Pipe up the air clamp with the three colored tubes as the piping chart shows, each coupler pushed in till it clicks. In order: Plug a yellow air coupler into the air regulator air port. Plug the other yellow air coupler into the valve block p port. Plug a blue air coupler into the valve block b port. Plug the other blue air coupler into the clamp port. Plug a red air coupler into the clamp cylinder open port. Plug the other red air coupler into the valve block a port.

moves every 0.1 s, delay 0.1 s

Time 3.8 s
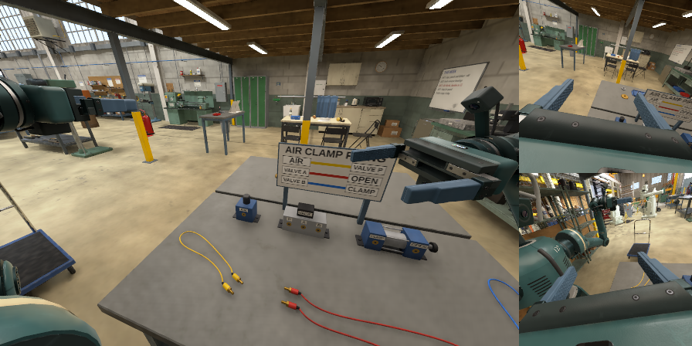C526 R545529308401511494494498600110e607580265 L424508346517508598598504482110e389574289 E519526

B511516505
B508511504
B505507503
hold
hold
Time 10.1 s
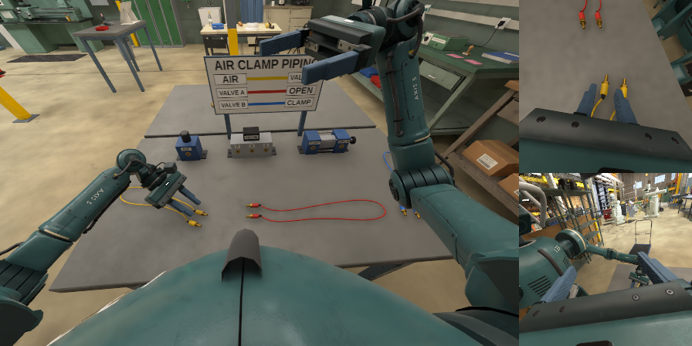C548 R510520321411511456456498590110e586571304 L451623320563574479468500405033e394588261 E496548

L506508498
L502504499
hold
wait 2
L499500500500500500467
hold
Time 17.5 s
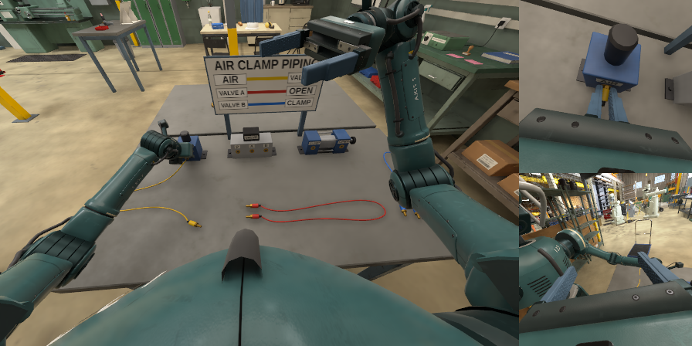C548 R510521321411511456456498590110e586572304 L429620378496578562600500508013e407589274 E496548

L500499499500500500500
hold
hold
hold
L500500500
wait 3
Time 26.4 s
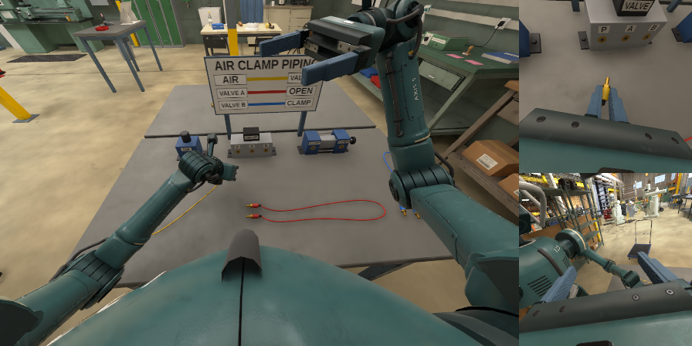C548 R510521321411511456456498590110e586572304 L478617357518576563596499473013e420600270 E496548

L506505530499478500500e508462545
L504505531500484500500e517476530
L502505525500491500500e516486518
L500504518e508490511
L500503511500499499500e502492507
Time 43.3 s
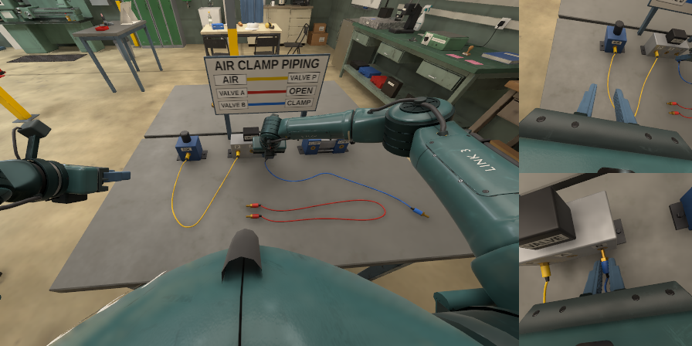C548 R511619380497587549600500505013e572544315 L415581321507571570599500489032e369533221 E496548

R499500506
R499500506
R499500507
R499500507
R499500508
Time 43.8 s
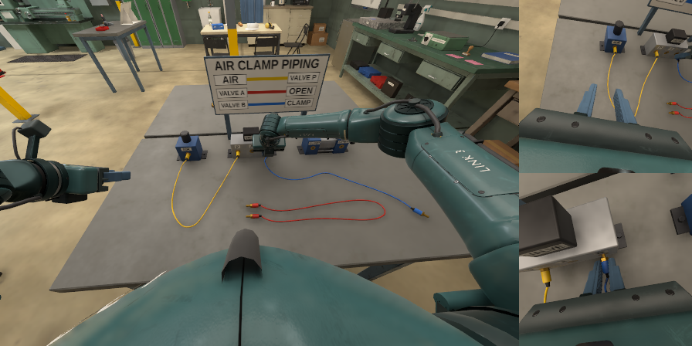C548 R511620383497587548600500505013e570545316 L415581321507571570599500489032e369533222 E496548

R499500510
R499500511
R499500510
hold
R500500507
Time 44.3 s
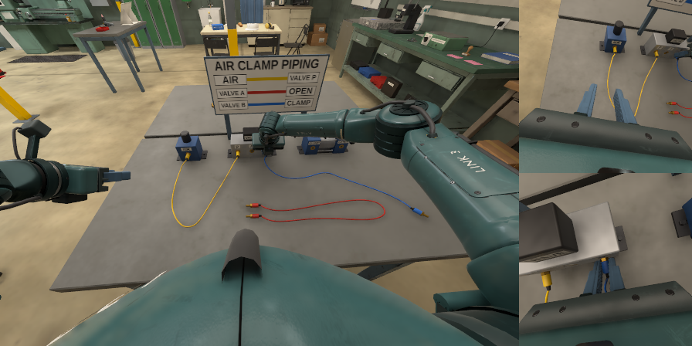C548 R511620385498588547600500505013e568545316 L415581321507571570599500489032e369533222 E496548

R500500505
R500500503
R500500500
R500500499
hold
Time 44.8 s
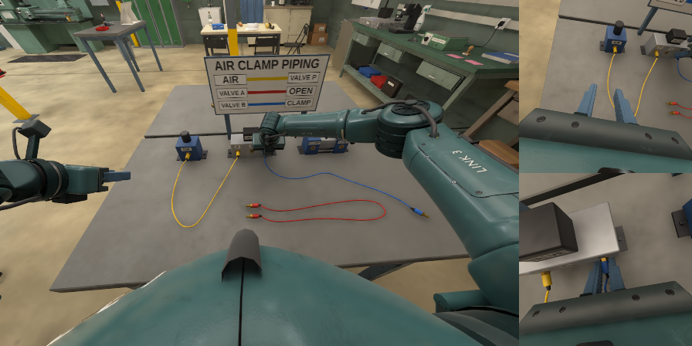C548 R511620384497588548600500505013e569545316 L415581321507571570599500489032e369533221 E496548

hold
hold
R500500499500500500519
hold
hold
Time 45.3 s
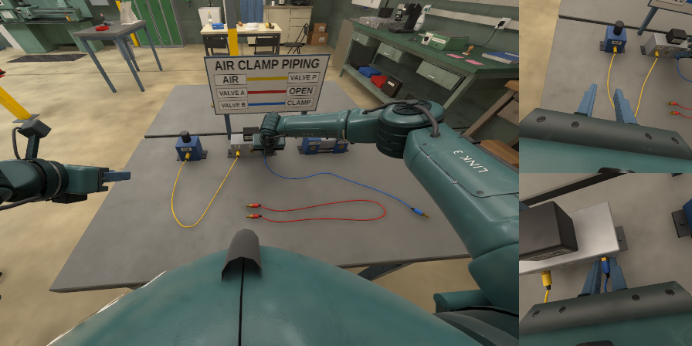C548 R511620384497587549600500506021e569545316 L415581321507571570599500489032e369533221 E496548

hold
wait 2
R500494497
R500486492
R507478485500504500500
R518475478500510499500
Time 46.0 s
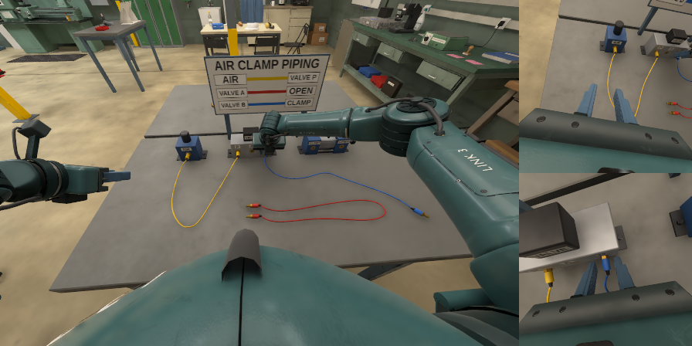C548 R511617383497587549600500506032e571543315 L415581321507571570599500489032e369533221 E496548

R531479476501517498500e524479495
R542489478501523497500e521484495
R550496479501527496500
R552500479501529496500
R552501479501529496500
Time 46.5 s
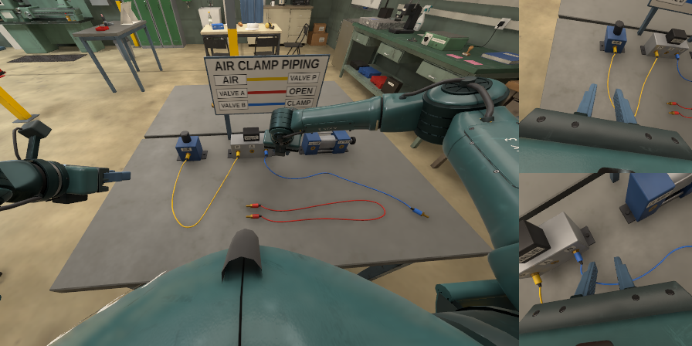C548 R525609372513586549598498479032e582535313 L415582321507571570599500489032e369533222 E496548

R552501479501530496500
R551500479501530496500
R551501478501529497500e518497492
R551502478501529497500e519498491
R550502478501529496500
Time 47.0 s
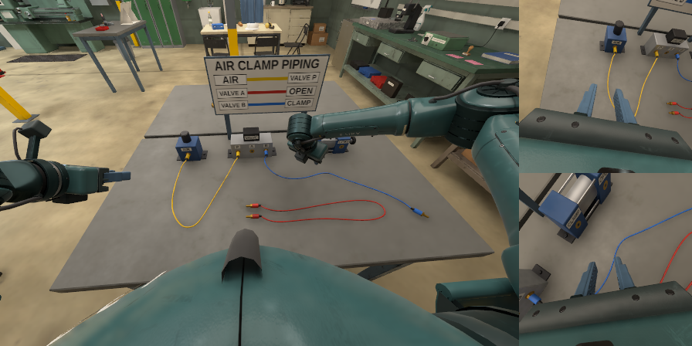C548 R554608360543583536571494430032e593535309 L415581321507571570599500489032e369533221 E496548

R549502477500529496500
R548503477501528496500
R549504477501529497500
R548506477501529497500
R547506477501528497500
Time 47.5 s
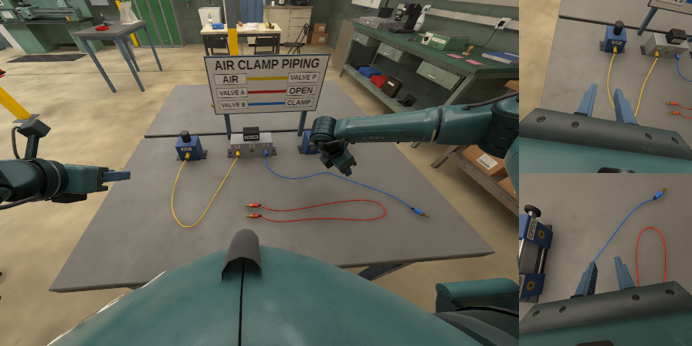C548 R577609350559580513531493405032e603536303 L415581321507571570599500489032e369533221 E496548

R546507478501528496500
R546507477501528496500e517503486
R545507477501528496500
R546507477501528497500
R545508477501528497500
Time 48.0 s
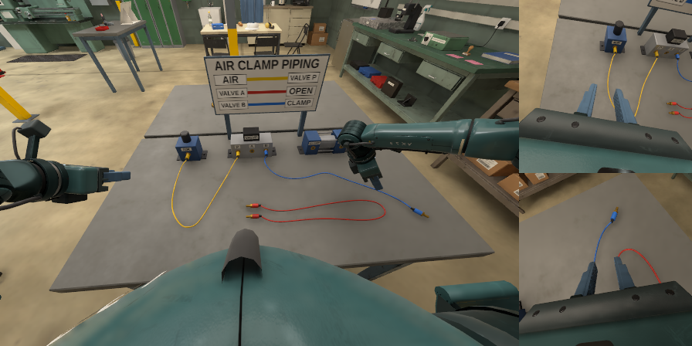C548 R604613336563575480475495403032e613539295 L415581321507571570599500489032e369533221 E496548

R540507480502526497500
R533506483501522497500
R524504488501516498500
R516502492500510499500 L500500500
R509501496500505499500
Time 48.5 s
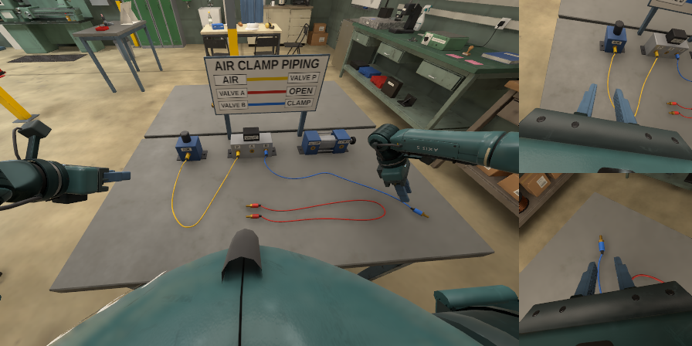C548 R623616327553573457437499422032e620542288 L415581321507571570599500489032e369533221 E496548

R504501498500502499500
hold
hold
R500500500500500500500
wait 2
R508505495
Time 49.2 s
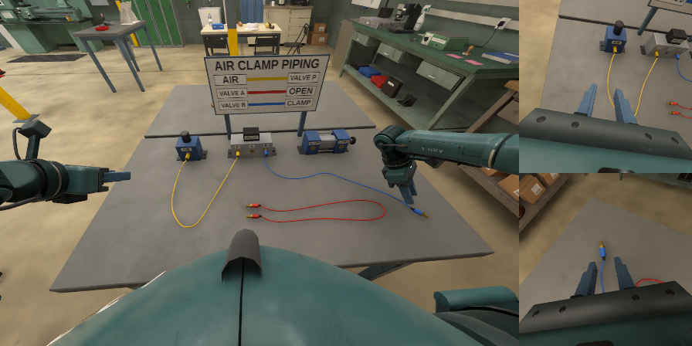C548 R625617325551573455434500425032e620542288 L415581321507571570599500489032e369533221 E496548

R515511491
R520517487
R519520488
R515518490
R509514493501500501500
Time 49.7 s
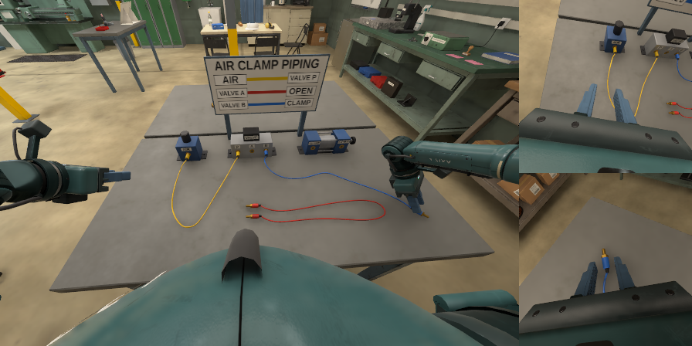C548 R633624320551573454433500425032e623544284 L415581321507571570599500489032e369533221 E496548

R504507497
R502504499500500500500
hold
hold
hold
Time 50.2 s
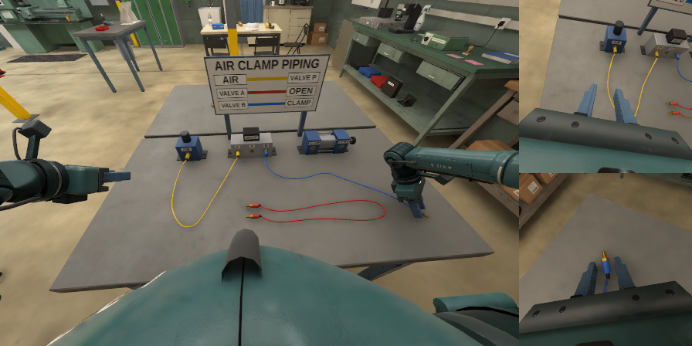C548 R635627319551573455433500425032e623546283 L415581321507571570599500489032e369533221 E496548

R499499500500500500468
hold
R500500500
hold
hold
hold
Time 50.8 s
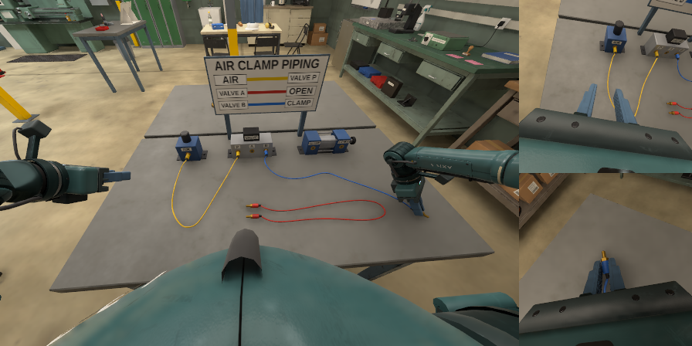C548 R635627319551573455433500425013e623546283 L415581321507571570599500489032e369533221 E496548

R500499500
R500492500
R500483500
R496474503500496500500
R491469507500490500500e505485494
R485475513500483500500e501487500
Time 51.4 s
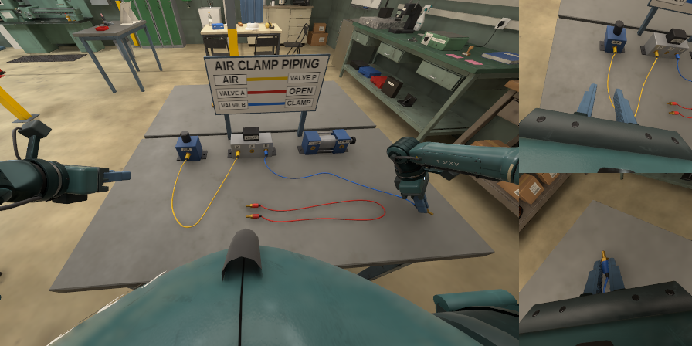C548 R634621319552573456435500424013e625543281 L415581321507571570599500489032e369533221 E496548

R480485518500478500500
R476495520500475499500
R475499521500474500500
R476501521500475500500
R475501521500475500500
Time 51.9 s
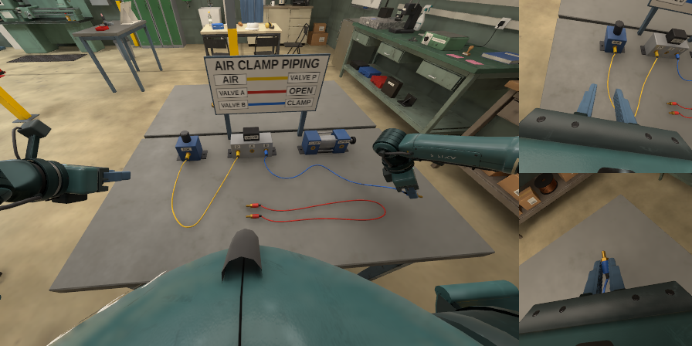C548 R625613327564573476464500407013e624539283 L415581321507571570599500489032e369533221 E496548

R474501521500474500500
R474502521501474500500
R474501521501474500500e495497508
R473501521500474500500e494495507
R473501521500474500500e494496507
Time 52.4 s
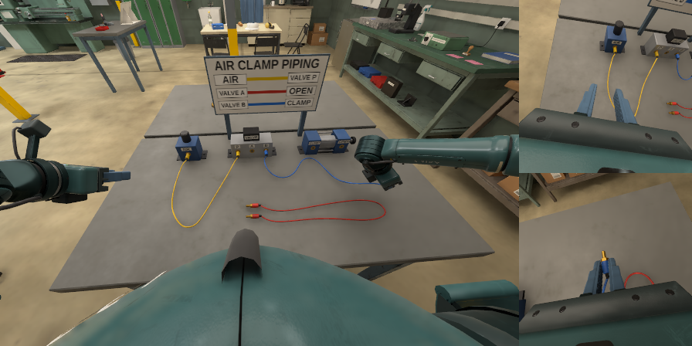C548 R611614339567573510514500401013e621539287 L415581321507571570599500489032e369533221 E496548

R473501520500475500500
R472501521501475500500
R472501521500474500500
R472501520500474500500
R471500519501475500500
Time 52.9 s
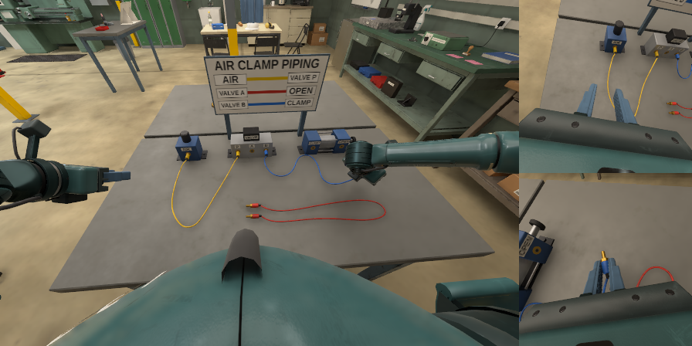C548 R596615350556573539557500418013e618537290 L415581321507571570599500489032e369533221 E496548

R471500519501475500500e497497503
R471501519500474500500e497495503
R471501519500474500500e497496503
R470501518500474500500e498499502
R470501518500474501500e499501501
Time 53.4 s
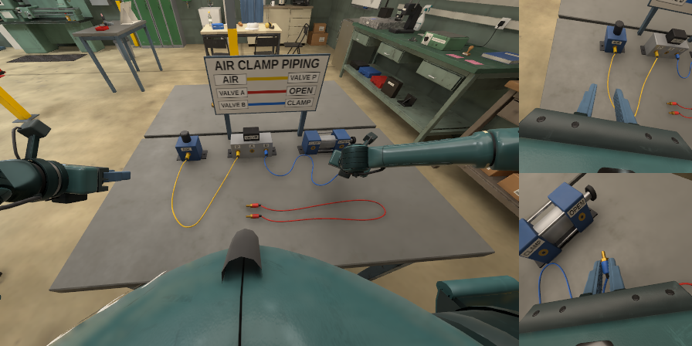C548 R583615360536573558585500448013e617536292 L415581321507571570599500489032e369533221 E496548

R470501519501475501500e501506500
R470501521501475500500
R471503523501475500500
R477505527500481500500e490506508
R484507527500488500500e488509511
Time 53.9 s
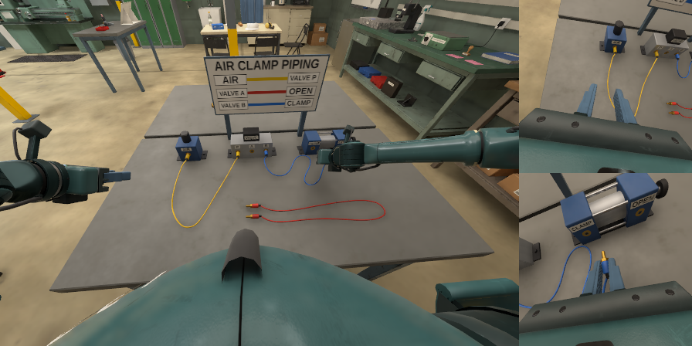C548 R567616370506573568600500492013e615538294 L415582321507571570599500489032e369533221 E496548

R492506522500494501500
R497504515
R500502508500500500500
R500501503
hold
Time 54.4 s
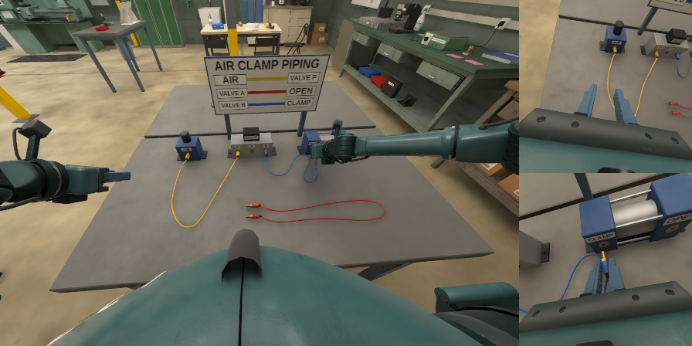C548 R561619381494573568600501508013e610540298 L415581321507571570599500489032e369533221 E496548

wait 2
R500500501
R500500503498501500500
R501500504497502500500
R501500505497502500500
R501500505
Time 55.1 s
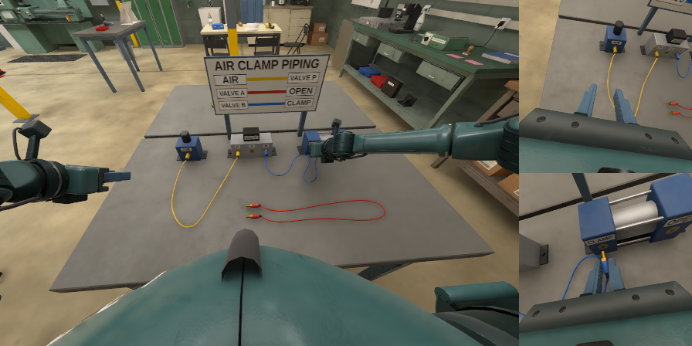C548 R561619382495574567600500506013e609540299 L415581321507571570599500489032e369533221 E496548

R500500506499501500500
R500500506
R500500506
R500499505
R500500507
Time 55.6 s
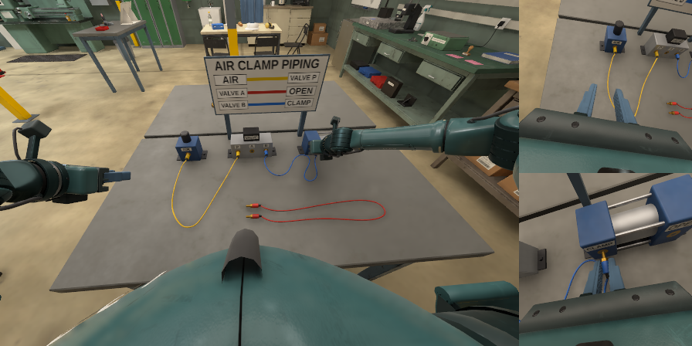C548 R561619385497576565600500505013e607539301 L415581321507571570599500489032e369533221 E496548

R500500508
R500500507
R500500507
R500501508
R500501510
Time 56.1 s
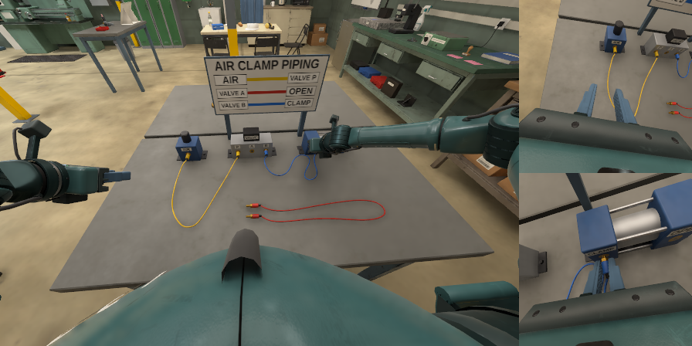C548 R561619387497576565600500505013e605539303 L415581321507571570599500489032e369533222 E496548

R500501511
R500500510
hold
R500500507501500500500
R500500505
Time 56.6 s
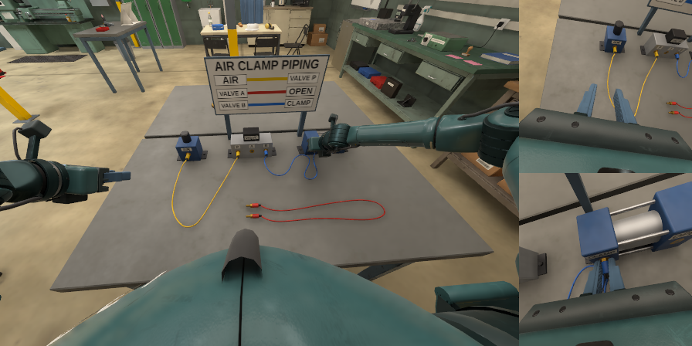C548 R561619389497577564600500505013e604540304 L415581321507571570599500489032e369533222 E496548

R501500503
R501500500
hold
R500500499
hold
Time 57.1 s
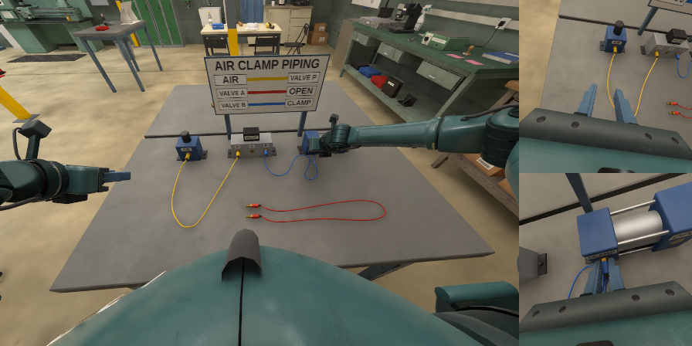C548 R561619388496576565600500505012e605540302 L415581321507571570599500489032e369533221 E496548

hold
hold
hold
R501500499500500500519
hold
hold
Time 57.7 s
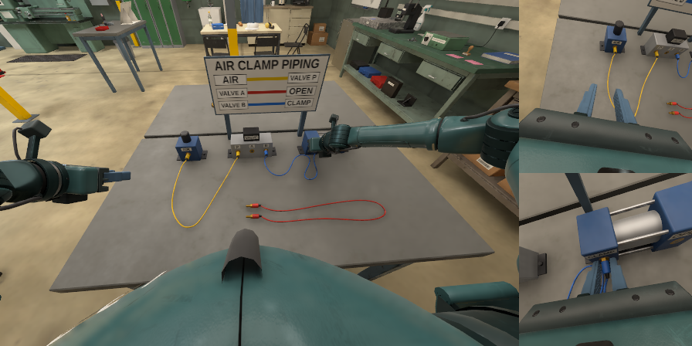C548 R561619388496576565600500505022e605540302 L415581321507571570599500489032e369533221 E496548

hold
hold
hold
R500495498
R500488493e506491496
R497479484500497500500e511485491 Le500503501
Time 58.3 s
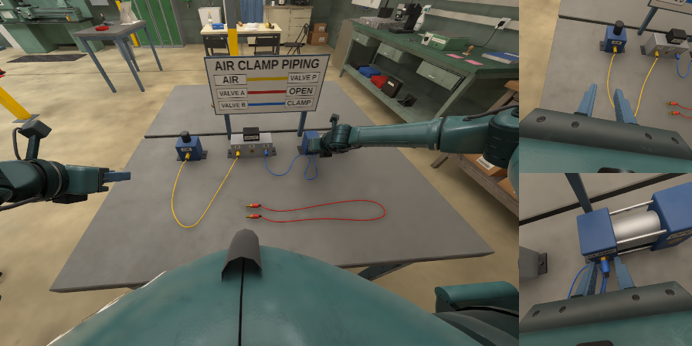C548 R561618387497576565600500505031e605539302 L415582321507571570599500489032e369533221 E496548

R491475475500492500500e517483486
R483478470500486500500e518486484
R475487469501479500500
R470495469501475501500e514501487
R468499470501474501500
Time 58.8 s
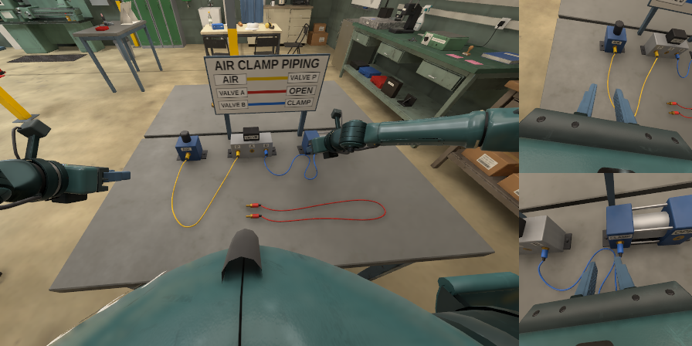C548 R553608374481575563596500528031e613532296 L415581321507571570599500489032e369534221 E496548

R468500469500474501500
R469501469501474501500e505498495
R469502469501474501500e503503497
R470504469501475501500e501507499
R470505468501475501500e499507501
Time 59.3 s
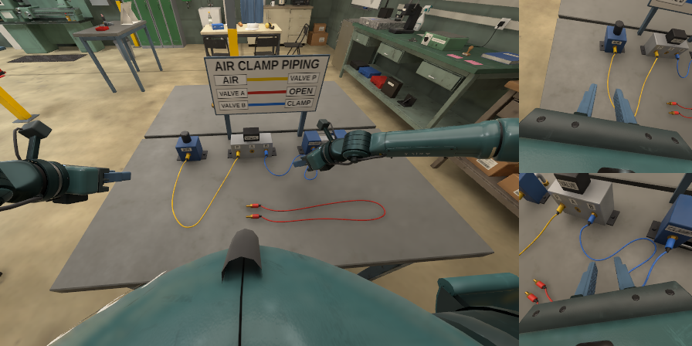C548 R537609358454574549573501568031e617533292 L415582321507571570599500489032e369533221 E496548

R470506468501474501500e497509503
R470507468501474500500e494509506
R470508467501474500500
R471509466501473501500
R472510468501474501500
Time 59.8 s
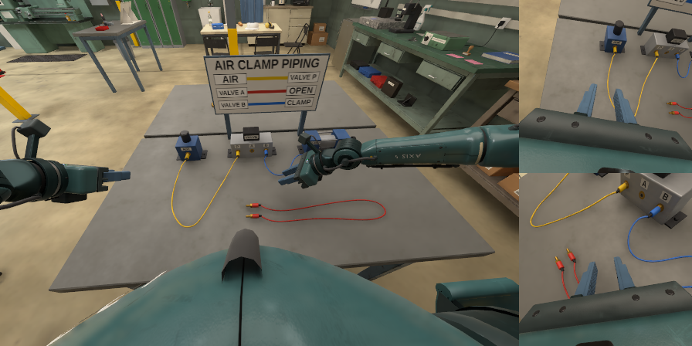C548 R523612343437573526539501592031e615537294 L415581321507571570599500489032e369533221 E496548

R475510470501476501500
R479508475500481500500
R486505482500486500500
R490503488500490500500
R495502493501494501500
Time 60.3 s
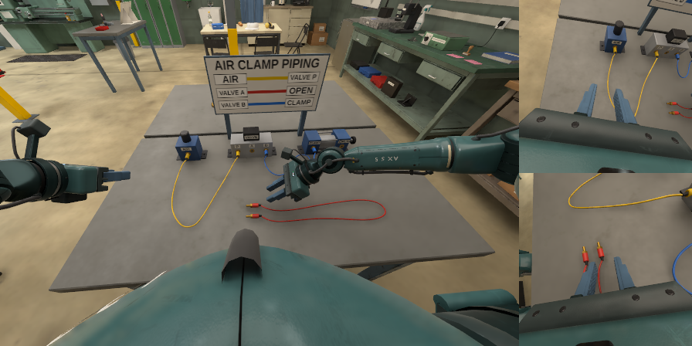C548 R511616329431572501502501600031e610545298 L415581321507571570599500489032e369533221 E496548

R497502497
R499501499500499500500
hold
hold
hold
R492506499
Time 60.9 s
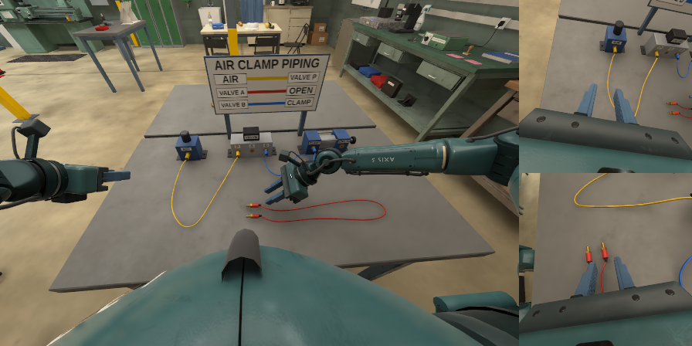C548 R509617327431572497497500600031e610546298 L415581321507571570599500489032e369533221 E496548

R484514498500499500500
R479520497
R479521498500499500500
R483518498
R490514499
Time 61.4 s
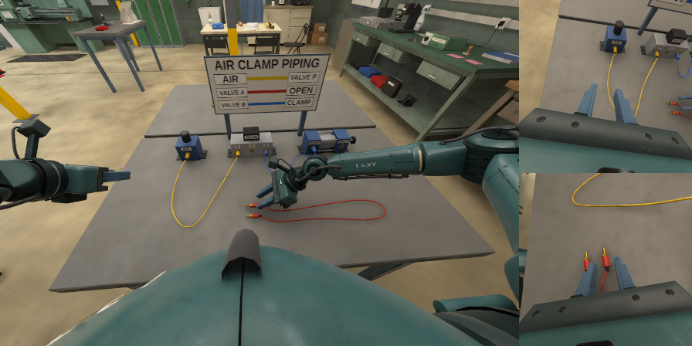C548 R502624326431572497495500600031e602550303 L415581321507571570599500489032e369533221 E496548

R495508500
R498504500
hold
hold
hold
R499501500500499500469
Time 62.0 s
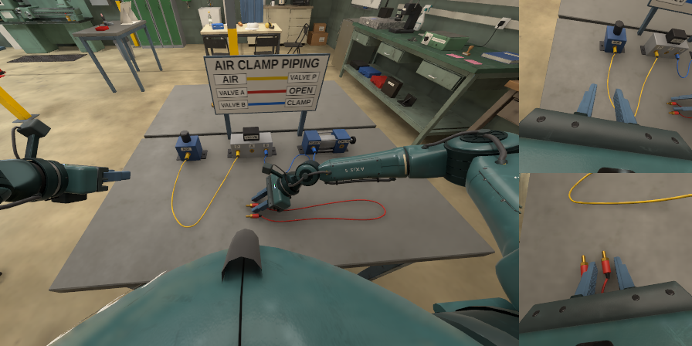C548 R499628326431572497495500600031e599553304 L415581321507571570599500489032e369533221 E496548

hold
hold
hold
hold
R500501500
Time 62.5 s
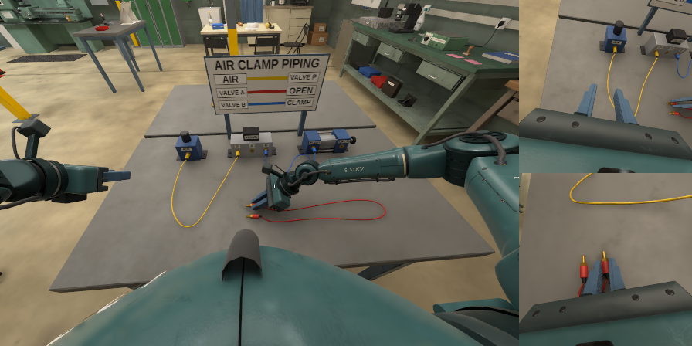C548 R499628326431572496494500600013e599553304 L415581321507571570599500489032e369533221 E496548

R500497500
R500489500
R503477501500502500500e506480500
R507468503500504500500
R518468510500509500500
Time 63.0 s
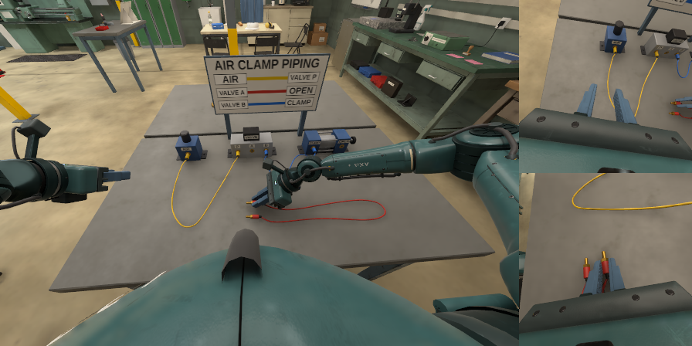C548 R499623326431572497495500600013e600549304 L415581321507571570599500489032e369533221 E496548

R534479520500516500500
R547490527500522501500
R551497529500525501500
R552500530500525500500
R552502530500525500500e524499475 Le500499500
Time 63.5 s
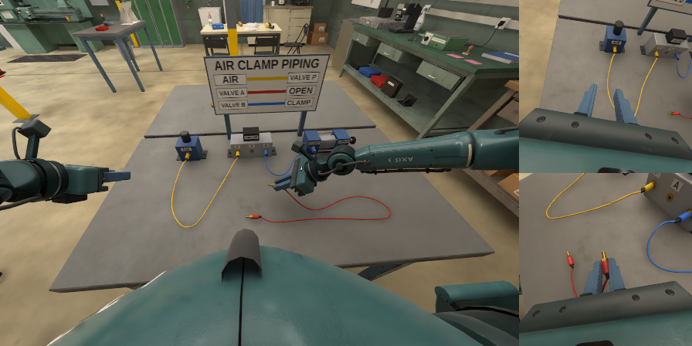C548 R520614337433572521530500595013e613539295 L415581321507571570599500489032e369533221 E496548

R553503530500526500500
R554502529500526500500
R554502529500526500500
R555502530500526500500
R554502529499525500500
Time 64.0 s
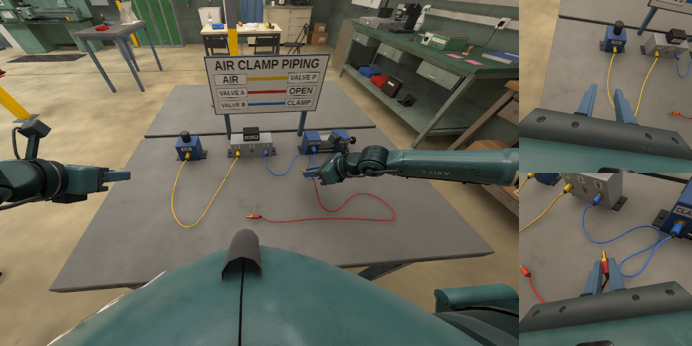C548 R548615353450572549570500572013e625541282 L415581321507571570599500489032e369533221 E496548

R555502528500526500500e508505486
R555502527500526500500e505502491
R555502527500526500500
R555502529500525500500
R553503530500525500500
